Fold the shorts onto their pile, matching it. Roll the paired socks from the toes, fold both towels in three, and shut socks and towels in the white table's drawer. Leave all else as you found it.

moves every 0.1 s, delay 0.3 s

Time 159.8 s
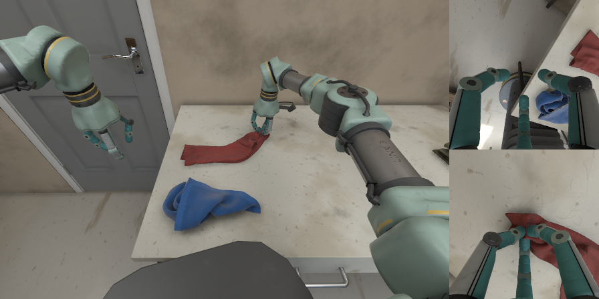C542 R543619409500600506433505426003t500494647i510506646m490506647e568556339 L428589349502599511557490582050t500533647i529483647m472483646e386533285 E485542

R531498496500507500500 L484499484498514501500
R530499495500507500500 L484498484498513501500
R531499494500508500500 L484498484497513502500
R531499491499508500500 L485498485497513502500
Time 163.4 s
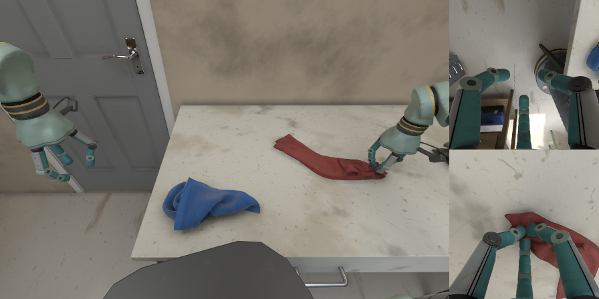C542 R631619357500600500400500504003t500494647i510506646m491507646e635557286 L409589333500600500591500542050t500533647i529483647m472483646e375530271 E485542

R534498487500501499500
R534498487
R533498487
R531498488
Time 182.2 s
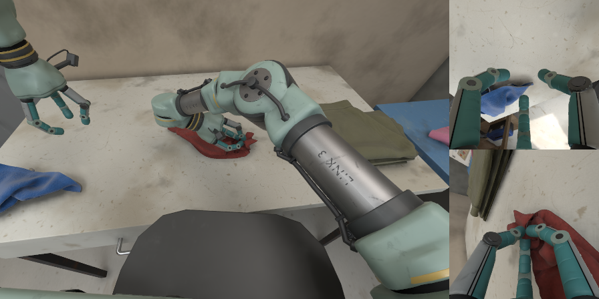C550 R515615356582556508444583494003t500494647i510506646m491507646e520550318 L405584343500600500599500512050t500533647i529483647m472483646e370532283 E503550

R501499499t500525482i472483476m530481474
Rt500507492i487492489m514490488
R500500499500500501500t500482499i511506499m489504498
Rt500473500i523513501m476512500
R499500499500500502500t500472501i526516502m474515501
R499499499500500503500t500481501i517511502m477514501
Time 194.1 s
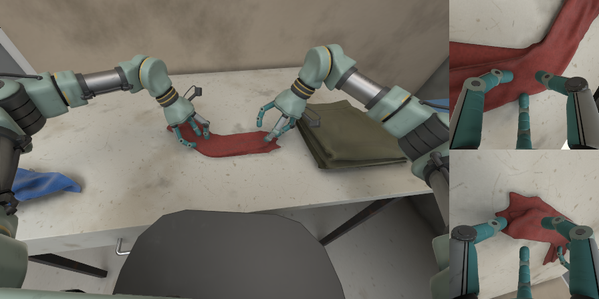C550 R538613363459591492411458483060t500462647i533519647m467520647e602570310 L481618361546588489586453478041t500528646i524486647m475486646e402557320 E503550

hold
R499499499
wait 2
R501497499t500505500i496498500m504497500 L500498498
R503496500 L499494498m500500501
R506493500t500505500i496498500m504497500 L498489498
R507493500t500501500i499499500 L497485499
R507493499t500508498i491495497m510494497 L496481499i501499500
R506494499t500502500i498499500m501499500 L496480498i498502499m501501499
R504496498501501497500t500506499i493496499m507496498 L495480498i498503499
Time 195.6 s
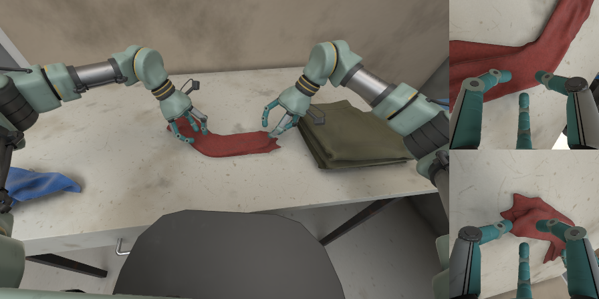C550 R540611363460591492410459483039t500472646i524514646m477513645e603568310 L479611360546588488586453479041t500528646i525485647m476486647e401553319 E503550

R498505491504505477500 L469482493501497504500
R498506492503504479500 L461482492501496505500
R499506493503503484500 L454482490501495507500
R500506495502502490500 L450483490501494508500
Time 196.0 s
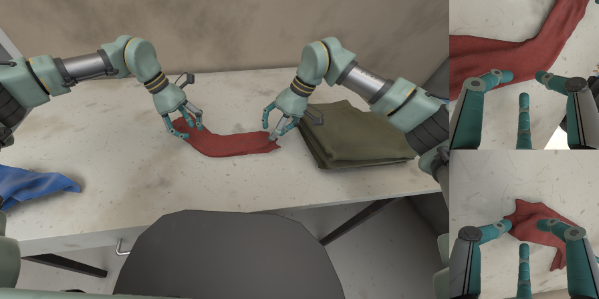C550 R541613361477597496404477486045t500469647i527515647m474515646e601564312 L474606360544589490587455479040t500528646i524486647m476486646e396549316 E503550

R500507497 L448483489501494508500
R500508498 L447484489501494508500
R498509498 L447485489501494508500
R498509499 L450486490500494508500
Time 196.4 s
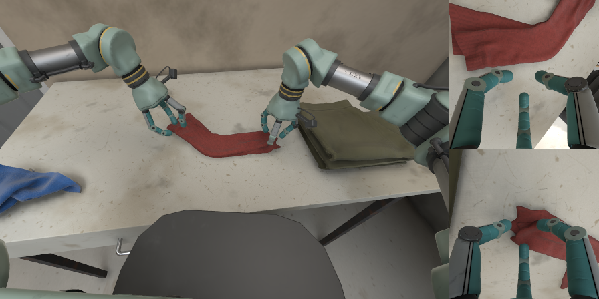C550 R541615359493600499401493489045t500469647i527515647m474515646e599561313 L462602358539592493590460483040t500528646i524486647m476486646e390546311 E503550

R497508499 L455488491500494508500
R498506499 L462490492500495507500
R499505499 L470491493501496506500
L481494495
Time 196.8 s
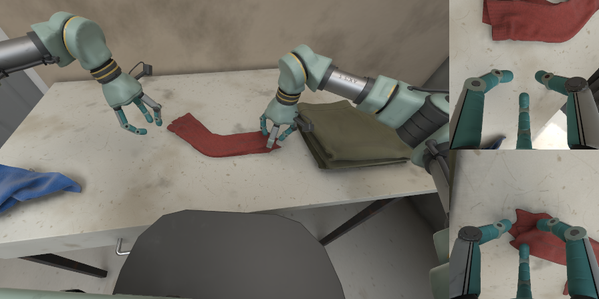C550 R541618359494600500401494489045t500469647i527515647m474515646e598563314 L444597355531595496594469489040t500528646i524486647m476486646e380541301 E503550

R500501499
hold
L500498499
Rm499500500
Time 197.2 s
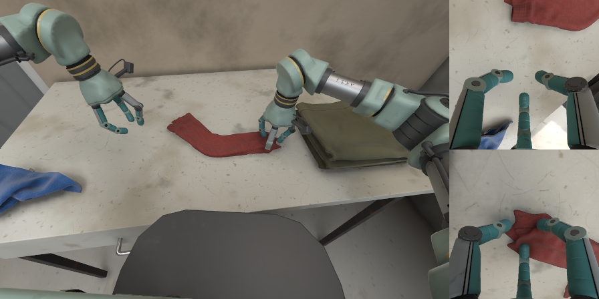C550 R540620359494600500401494489045t500469647i527515647m474515646e598564314 L434595353526597498596474493040t500528646i524486647m476486646e377540297 E503550

hold
Rt500505500i496498500m503498501
R500501498
R499502498t500505500i496497500m504498500
R499502498t500505500i495497500m505497500
R499502498t500505500m505498500
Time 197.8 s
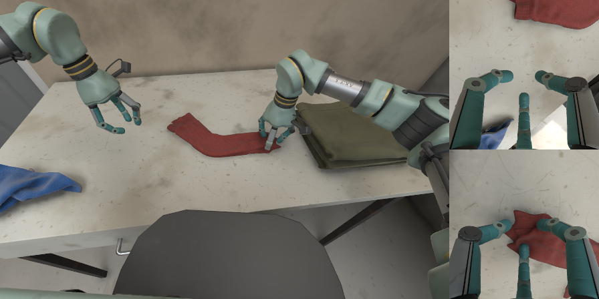C550 R540620359494600500401494489041t500472647i525515647m475514647e597564314 L434595353525597498596474493040t500528646i524486647m476486646e377540297 E503550

R499502498t500505500i495498500m504498500
R499502498t500505500i495498500m505498500
R499502498t500505500i495497500
R498502498t500505500i495497500m504498501
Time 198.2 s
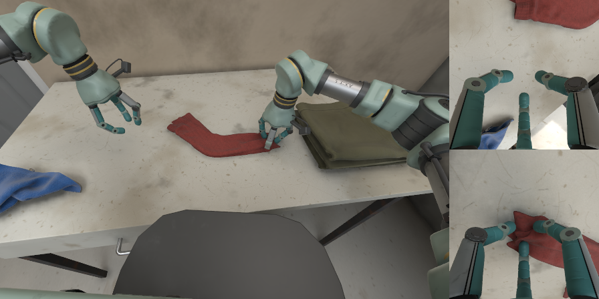C550 R539620359494600500401494489030t500478647i520511647m479512646e597564314 L434595353526597498596474493040t500528646i524486647m476486646e377540297 E503550

Rt500506500i495497500m504498501
R499502498t500506500i495497500m504498501
R499502498t500506500i495497500m505498500
R499503498t500506499i494497499m506498499
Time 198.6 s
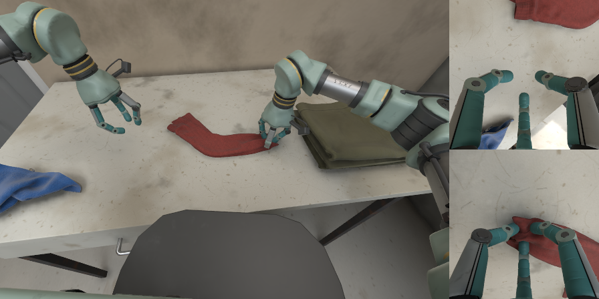C550 R539620359494600500401494489019t500484647i515509647m483509646e597564314 L434595354526597498596474493040t500528646i524486647m476486646e377540297 E503550

R499503498t500507499i494496499m506498500
R499503498t500507499i494496499m501501500
R499503498t500503499i497498499m502500500
R498503498t500513493i484491490m516493492
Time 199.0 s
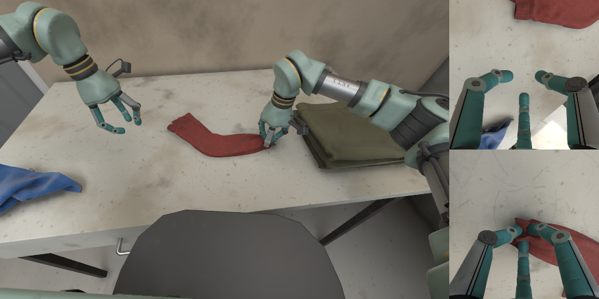C550 R538620359494600501401494489010t500489647i512507648m486506647e596564315 L434595354526597498596474493040t500528646i524486647m476486646e377540297 E503550

Rt500523485i472484479m528486481
Rt500529479i465480469m534482472
Ri467480470
Ri467480471
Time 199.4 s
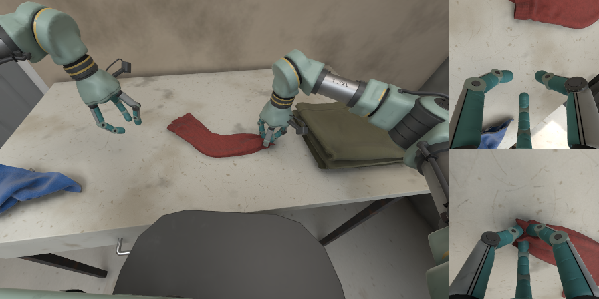C550 R537620359494600500401494489006t500491647i509506647m488506646e596564315 L434595354525597498596474493040t500528646i524486647m476486646e377540297 E503550

Rt500528481m532482474
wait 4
R500500498499500499500
R500496498500500497500
R499492498500501496500
R499488498500501494500
R498484499500501494500
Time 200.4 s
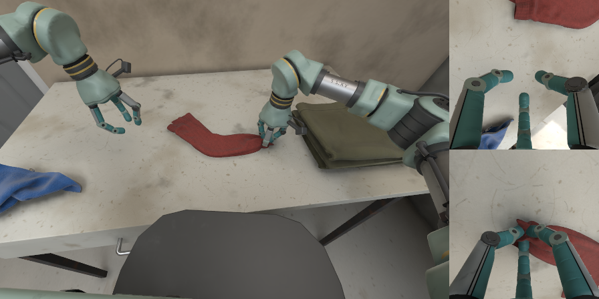C550 R537620359495600500401495489004t500492647i508506647m489505646e595564315 L434595354525597498596474493040t500528646i524486647m476486646e377540297 E503550

R498482499500500493500
R498482499501500492500
R498483498501500491500
R497484498501500490500
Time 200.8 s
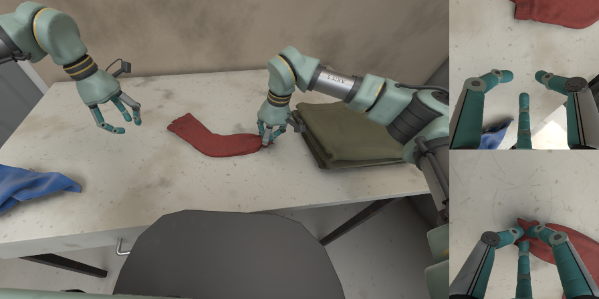C550 R537617359500600500400500490004t500492647i508506647m489505646e593560317 L434595353525597498596474493040t500528646i524486647m476486646e377540297 E503550

R496484498501500490500
R494484499501500489500
R494485498501500489500
R492485498501500488500
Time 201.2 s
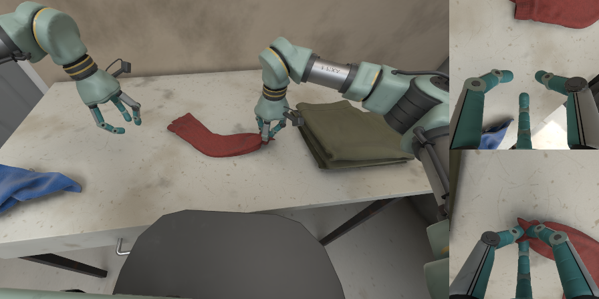C550 R536612359509600501401509490004t500492647i508506647m489505646e589555318 L434595353525597498596474493040t500528646i524486647m476486646e377540297 E503550

R492486498501500487500
R491489498501500487500
R490492498502500487500t500528480
R489495498502500487500
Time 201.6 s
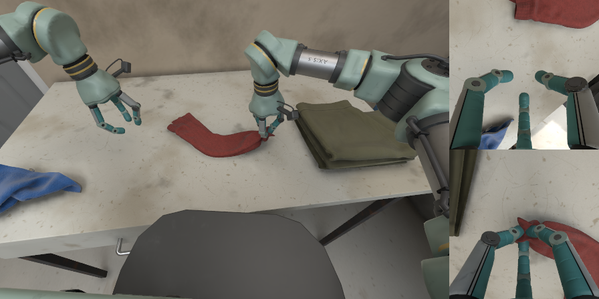C550 R534608359520598501403520490004t500492647i508506646m489505646e583549320 L434595353525597498596474493040t500528646i524486647m476486646e377540297 E503550

R487497497502500487500
R486498497502500487500
R484499497502500486500
R483500497502500486500
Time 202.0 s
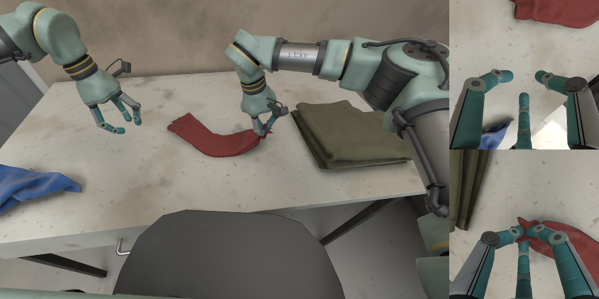C550 R531605358535594503407535490004t500492647i508506646m489505646e571542323 L434595353525597498596474493040t500528646i524486647m476486646e377540297 E503550

R482500497502500487500
R482500497502500489500
R483501497501500490500
R484502497501500492500
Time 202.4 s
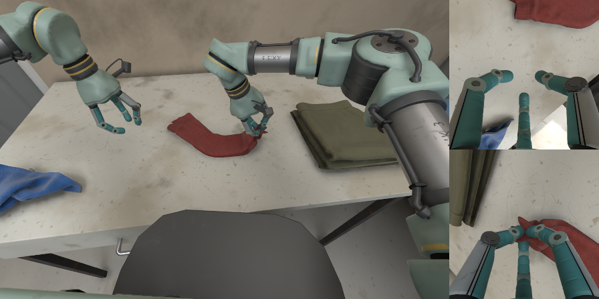C550 R527605358548587504413549491004t500492647i508506646m489505646e558540323 L434595353525597498596474493040t500528646i524486647m476486646e378540297 E503550

R485504498501500493500
R485506498501500494500
R485509498501500495500
R485511497501500496500
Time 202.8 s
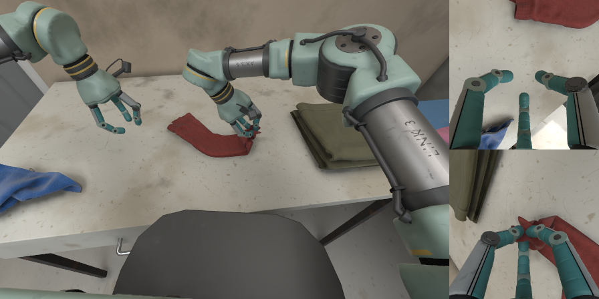C550 R522606357557582505418557492004t500492647i508506646m489505646e550539323 L434595353525597498596474493040t500528646i524486647m476486646e378540297 E503550

R486513497501500497500
R487513497500500497500
R489511498500500497500
R490510498500500499500
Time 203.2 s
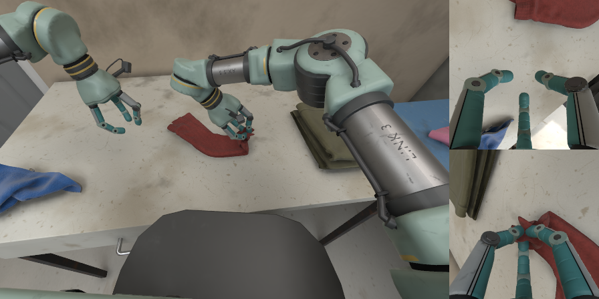C550 R517609357562578506422562492004t500492647i508506646m489505646e540542322 L434595353525597498596474493040t500528646i524486647m476486646e378540297 E503550

R491509498
R493509498500500502500
R493508498
R495507498500500503500
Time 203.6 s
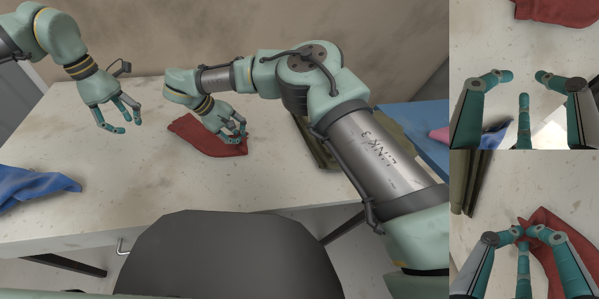C550 R513612357564577506424564492004t500492647i508506646m489505646e535546322 L434595353525597498596474493040t500528646i524486647m476486646e378540297 E503550

R496505498
hold
hold
hold
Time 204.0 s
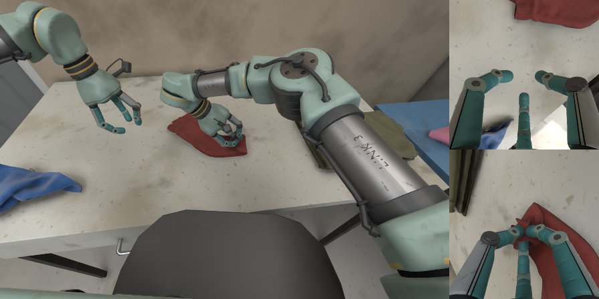C550 R511615357562578506422563492004t500492647i508506646m489505646e534548322 L434595353525597498596474493040t500528646i524486647m476486646e378540297 E503550

hold
hold
hold
R502499498
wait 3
R500499499t500528481i468481472m531483475
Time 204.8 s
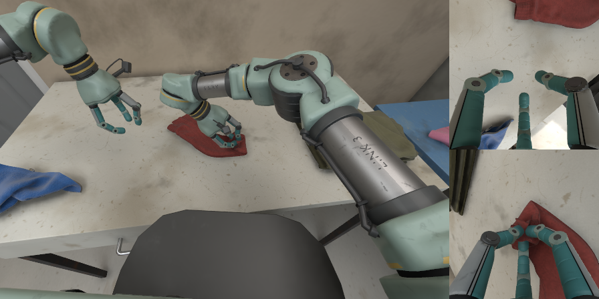C550 R510616357562579506422562492004t500492647i508506646m489505646e534548322 L434595353526597498596474493040t500528646i524486647m476486646e378540297 E503550

R499500499500500501500t500516488i480487483m520489484
R497500498500500502500t500490498i504501497m497503498
R496501498500499503500t500478499i523512500m480513501
R496500498500499504500t500472500i526515501m477516501
R496500498500499505500t500476501i523514502m477516502
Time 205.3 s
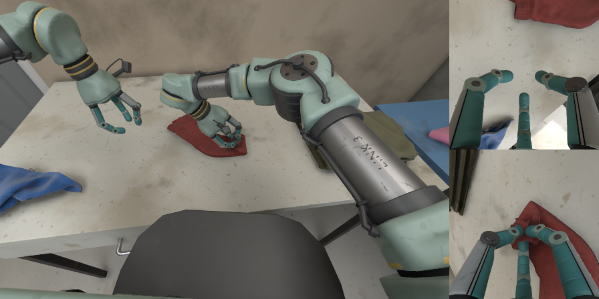C550 R510616357561579506421561492006t500489646i509505645m488504645e534548322 L434595353525597498596474493040t500528646i524486647m476486646e378540297 E503550

R496499498499500505500t500489501i510506501m483511500
R496499498499500506500t500498500i502502500
R495498498499500506500
R495498498499500507500i499500500
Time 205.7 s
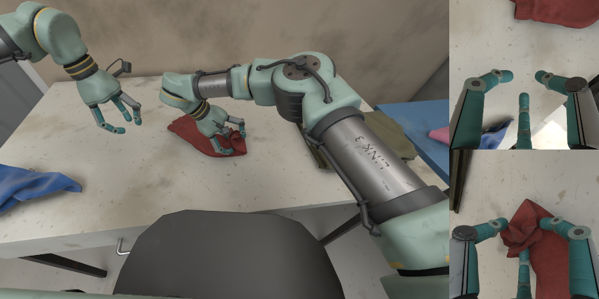C550 R508616356557582506419558492063t500461647i534519646m465521646e535549322 L434595353526597498596474493040t500528646i524486647m476486646e378540297 E503550

R494498498499500508500m500501500
R494498498499500508500m502500501
R495497498499500509500m503499501
R496497498499500509500m504499501
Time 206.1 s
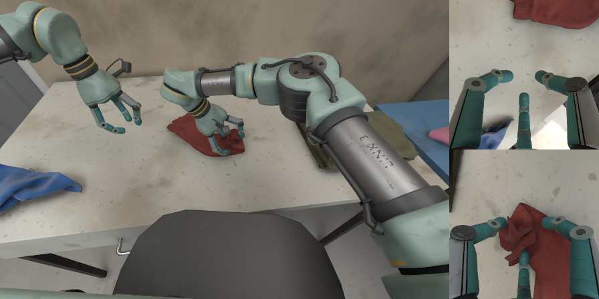C550 R506616356552586505415552491066t500462646i533519646m460523646e538549323 L434595353526597498596474493040t500528646i524486647m476486646e378540297 E503550

R497496498499500510500m505499500
R499496499499500510500m504498500
R500493499499500511500m503497500
R501489499499500511500m502498500
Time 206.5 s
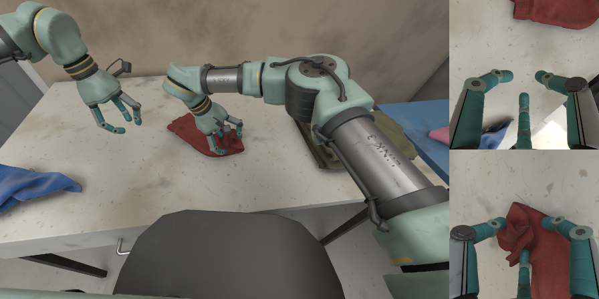C550 R504616356544589504411545491063t500462646i533519646m463522647e540550323 L434595353526597498596474493040t500528646i524486647m476486646e378540297 E503550

R503482499499500512500
R503477499499500513500
R504473499499500514500
R504472499498500515500
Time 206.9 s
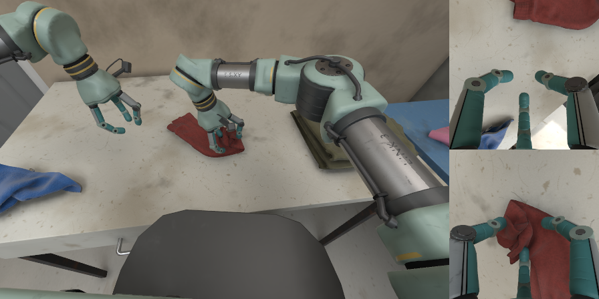C550 R503614356533594503406533490060t500462646i533519646m467519647e548550324 L434595353526597498596474493040t500528646i524486647m476486646e378540297 E503550

R505475499498500515500
R505479500498500515500
R508485500498500515500
R511489500498500516500
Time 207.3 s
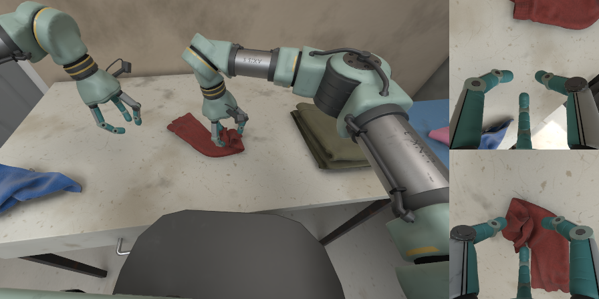C550 R504606356518598502402518490060t500462646i533519646m467519647e557548324 L434595353526597498596474493040t500528646i524486647m476486646e378540297 E503550

R516492500498500518500
R521493501498500519500
R525495502498500520500
R528495502498500520500
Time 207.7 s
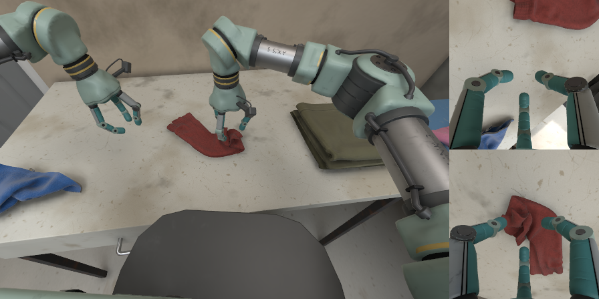C550 R506602356501600500401501489060t500462646i533519646m467519647e568551324 L434595353526597498596474493040t500528646i524486647m476486646e378540297 E503550

R530496502498500520500
R531496502498501519500
R530497502498501517500
R529498502499500515500
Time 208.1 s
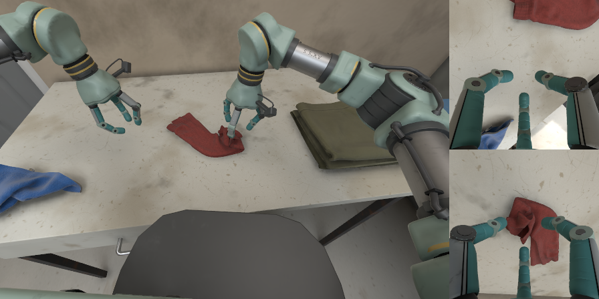C550 R512601357483598498402483489060t500462646i533519646m467519647e579556322 L434595353526597498596474493040t500528646i524486647m476486646e377540297 E503550

R524498501499500513500
R520499501499500510500
R513498500499500507500
hold
